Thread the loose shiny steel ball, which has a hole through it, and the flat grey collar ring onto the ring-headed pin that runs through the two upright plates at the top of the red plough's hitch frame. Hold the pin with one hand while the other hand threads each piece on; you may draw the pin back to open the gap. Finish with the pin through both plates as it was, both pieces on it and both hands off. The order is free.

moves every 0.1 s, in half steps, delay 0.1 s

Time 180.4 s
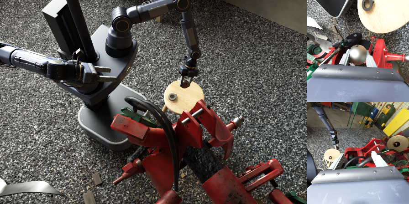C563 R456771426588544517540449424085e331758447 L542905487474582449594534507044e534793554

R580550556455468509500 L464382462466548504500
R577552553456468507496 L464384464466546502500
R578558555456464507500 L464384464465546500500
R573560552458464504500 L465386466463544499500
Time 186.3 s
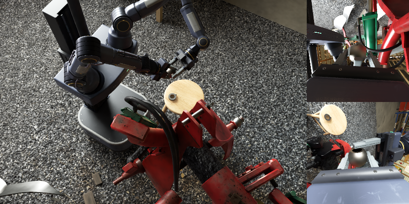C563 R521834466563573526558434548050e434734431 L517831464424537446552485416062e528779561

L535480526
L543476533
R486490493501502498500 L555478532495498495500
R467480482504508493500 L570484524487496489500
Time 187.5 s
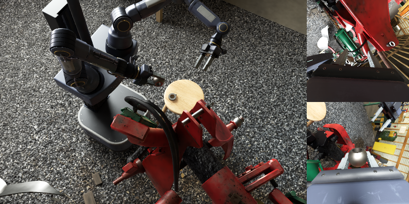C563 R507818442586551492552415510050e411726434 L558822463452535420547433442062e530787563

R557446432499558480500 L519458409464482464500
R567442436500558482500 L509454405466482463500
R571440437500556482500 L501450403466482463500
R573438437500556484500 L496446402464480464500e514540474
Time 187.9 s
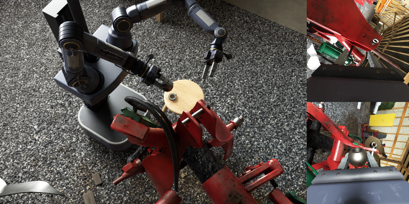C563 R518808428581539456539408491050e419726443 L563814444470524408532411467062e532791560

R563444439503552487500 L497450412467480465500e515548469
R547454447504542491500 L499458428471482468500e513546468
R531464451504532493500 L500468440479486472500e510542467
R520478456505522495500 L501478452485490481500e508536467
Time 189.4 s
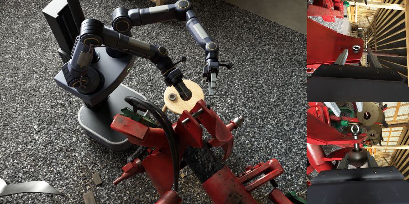C563 R535794408555534424520406472050e436732450 L565802419493500400500400500062e536805549

L483508449
L484508444498500500500
L486504444
L490500451500500500500
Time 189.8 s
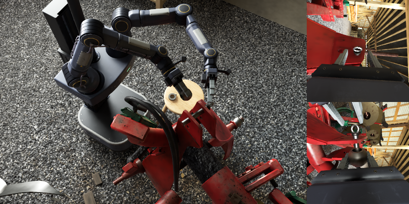C563 R535794408555534424520406472050e436732450 L562803410492500400500400500062e537806541

L493498465
L493498473
L496498483500500500500
L497498488500500500460
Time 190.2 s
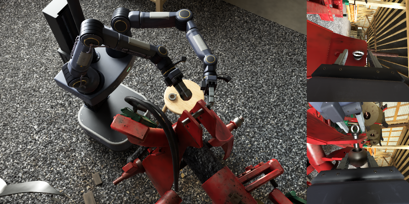C563 R535794408555534424520406472050e436732450 L561804401492500400500400500062e537806533

L497498495500500500460
L498498499500500500460
hold
hold
hold
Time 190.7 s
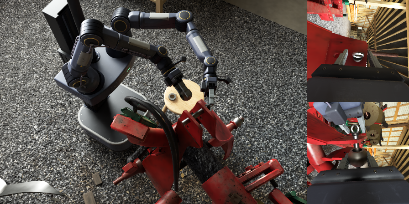C563 R535794408555534424520406472050e436732450 L561803399492500400500400500062e537806531

hold
L496498501500500500460
L496500501500500500463
hold
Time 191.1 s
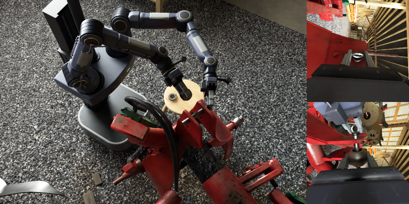C563 R535794408555534424520406472050e436732450 L561803399492500400500400500037e537806531

hold
L501500504
L508500508
L516500513
L520500516
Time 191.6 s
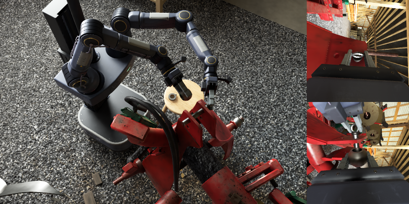C563 R535794408555534424520406472050e436732450 L562803400492499400500400501037e537806531

L523500519
L526500520
L528500520
L528500522
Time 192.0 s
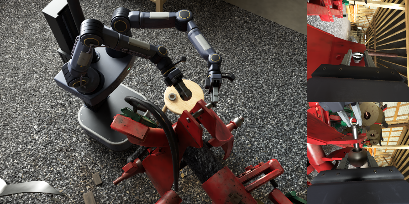C563 R535794408555534424520406472050e436732450 L568803404492499400501400501037e537807532

L528500522
L528498522
L528498522501500498500
L526498520
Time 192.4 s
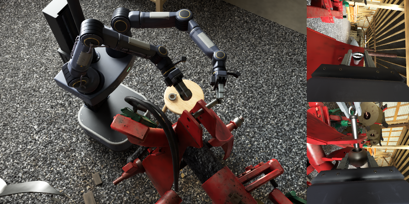C563 R535794408555534424520406472050e436732450 L574803409492499400501400501037e537807534

L525498518
L525498518
L521498517
L516498515
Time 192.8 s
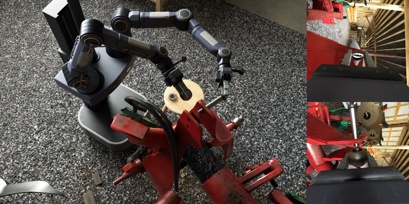C563 R535794408555534424520406472050e436732450 L580804413492499400501400501037e537806534

L513498511
L510498508
hold
L499496502
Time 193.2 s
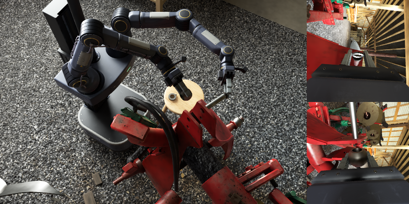C563 R535794408555534424520406472050e436732450 L583804415492499400501400501037e537807533

hold
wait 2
L498498500
R499500494500502500500
R503508481
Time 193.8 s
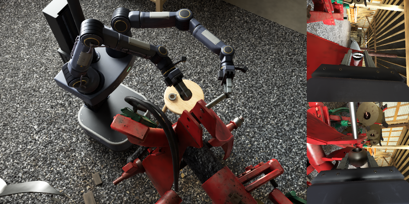C563 R535794408555534424520406472050e436732450 L583804415492500400500400500037e537806534

R509516469498502500500
R511522460498502500500
R517522459500502500500
R520518458
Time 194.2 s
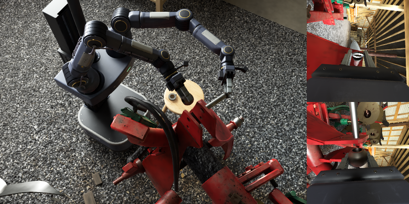C563 R537798403554534423520406472050e440735449 L583804415492500400500400500037e537806533

R523516459
R521512462
R521510468
R516510473
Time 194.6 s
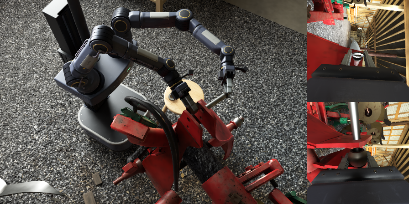C563 R543802394553534423520406472050e446738446 L583804415492500400500400500037e537806534

R513508476
R508504482
R505502488
R502500493
